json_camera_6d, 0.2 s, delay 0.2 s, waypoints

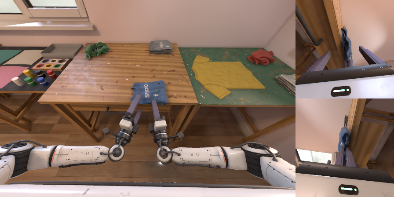R 34 28 588, -13 -77 63, 0 64 77, 9. L -46 32 589, 32 -73 60, 0 -64 -77, 120. Base. Camera 1303, 0 -63 -77
{"right": {"position": [0.034, 0.028, 0.588], "rotation": [0.992, -0.103, 0.079, 0.004, 0.636, 0.772], "gripper": 0.009}, "left": {"position": [-0.046, 0.032, 0.589], "rotation": [-0.948, -0.242, 0.205, -0.003, -0.638, -0.770], "gripper": 0.120}, "base": [0.000, 0.000, 0.000]}

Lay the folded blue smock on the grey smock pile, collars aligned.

{"right": {"position": [0.029, 0.042, 0.573], "rotation": [0.992, -0.098, 0.085, -0.003, 0.638, 0.770], "gripper": 0.009}, "left": {"position": [-0.047, 0.033, 0.588], "rotation": [-0.948, -0.242, 0.205, -0.003, -0.638, -0.770], "gripper": 0.120}, "base": [0.000, 0.000, 0.000]}
